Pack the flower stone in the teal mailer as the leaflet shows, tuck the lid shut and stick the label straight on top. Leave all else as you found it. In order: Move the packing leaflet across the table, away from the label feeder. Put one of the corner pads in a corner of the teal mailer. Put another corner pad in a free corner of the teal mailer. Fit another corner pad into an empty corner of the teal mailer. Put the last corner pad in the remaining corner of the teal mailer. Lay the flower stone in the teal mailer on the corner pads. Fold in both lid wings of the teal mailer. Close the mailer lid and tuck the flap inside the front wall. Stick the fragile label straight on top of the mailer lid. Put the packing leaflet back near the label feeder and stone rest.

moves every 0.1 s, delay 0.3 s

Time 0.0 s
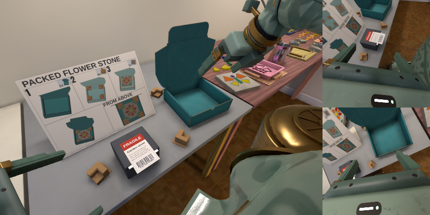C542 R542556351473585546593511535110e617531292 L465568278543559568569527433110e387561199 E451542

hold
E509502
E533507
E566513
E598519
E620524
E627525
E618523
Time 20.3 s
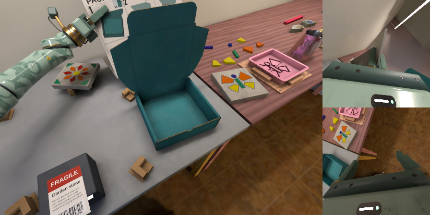C552 R618553280516585550587511453110e624528185 L454554400567468567547450428003e402566293 E500552

L500512499
L500509499501500498500
L500503499501500498500
hold
hold
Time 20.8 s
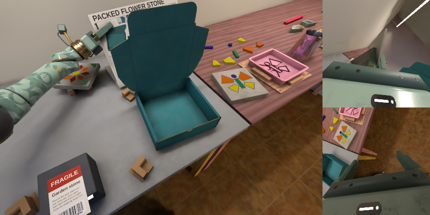C552 R618553280516585550587511453110e624528185 L454566400568469567548449428003e406570293 E500552

hold
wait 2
L500496498
L500495498
hold
hold
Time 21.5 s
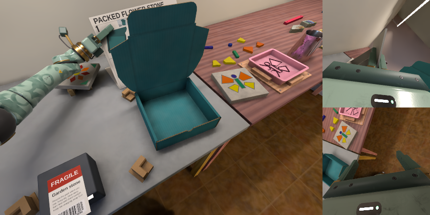C552 R618553280516585550587511453110e624528185 L454567400568470567548450428003e405570292 E500552

hold
L501498498
L500500498500500501531e497497500
hold
hold
hold
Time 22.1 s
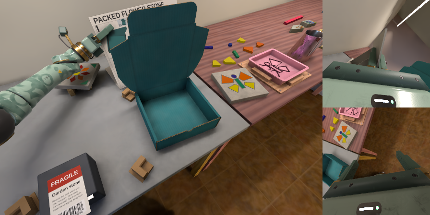C552 R618553280516585550587511453110e624528185 L454566400568471567549450428004e404569292 E500552

L500501500
hold
hold
hold
hold
L500501500
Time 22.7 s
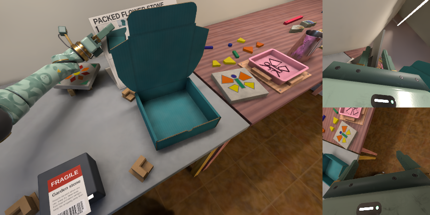C552 R618553280516585550587511453110e624528185 L454566400568471567549450428034e404569293 E500552

L500502501
hold
hold
L487497491
L473496482
L462495476
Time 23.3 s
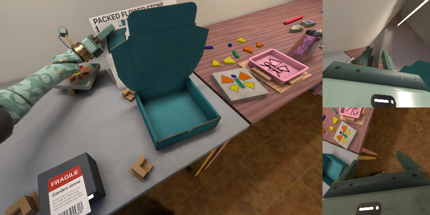C552 R618553280516585550587511453110e624528185 L454567400568471567549450428034e405569293 E500552

L461495476
L476496485e483503484
L493498495e500512493
Le509516497
L500499500e511516498
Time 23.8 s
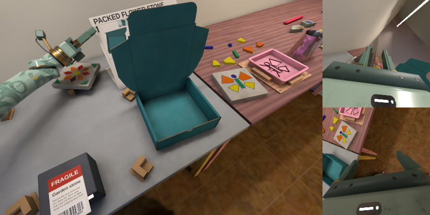C552 R618553280516585550587511453110e624528185 L438565390568471567549450429034e390570282 E500552

Le512516498
Le512516499
Le513516499
Le515515500
Le517514501
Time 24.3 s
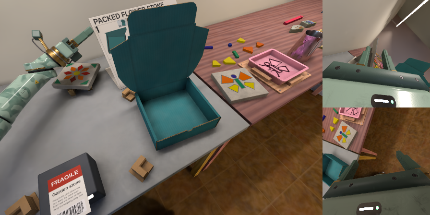C552 R618553280516585550587511453110e624528185 L437565390568471567549450429034e395577281 E500552

L498500498499500500510e514513498
L485505489496497503500e493510484
L472509480492493507500e470505469
L468512476489492509500
L471514476488492509500
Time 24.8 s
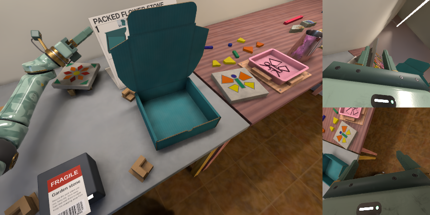C552 R618553280516585550587511453110e624528185 L436566389568472568549449430044e402584281 E500552

L472515478488491509500
L471515478488491509500
L471514477488492509500
L471515477487492509500e469463472
L470515477487491509500e472457474
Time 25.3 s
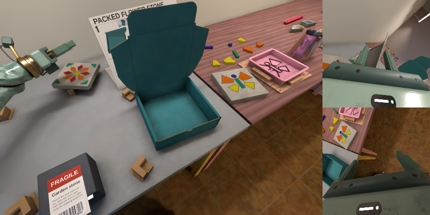C552 R618553280516585550587511453110e624528185 L417574376556502583570447453044e378578259 E500552

L470514477487491509500e475450477
L470515476487491509500
L469515476487491508500
L469515475487491508500
L469514475487491509500
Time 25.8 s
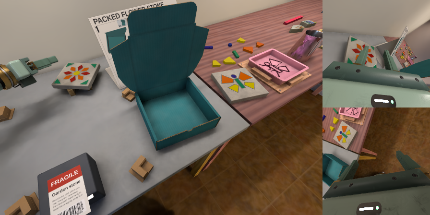C552 R618553280516585550587511453110e624528185 L401582363539531587585453478044e364554245 E500552

L469514476488491509500
L469514475488491509500
L469514475487491509500
L469514475487491509500
L469514475487491509500
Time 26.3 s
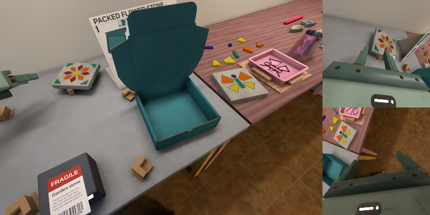C552 R618553280516585550587511453110e624528185 L385589351520553582593464501044e361540238 E500552

L469513474487491509500
L469513473487491509500
L470513474488491509500
L473511477489492509500
L479509481491494507500
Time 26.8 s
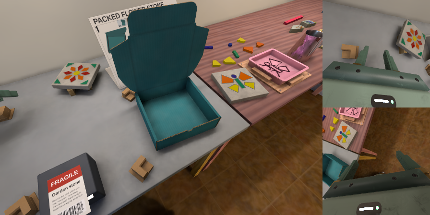C552 R618553280516585550587511453110e624528185 L368597337495573568596484523044e361531232 E500552

L488504490495496504500
L496501496
hold
hold
L498509504
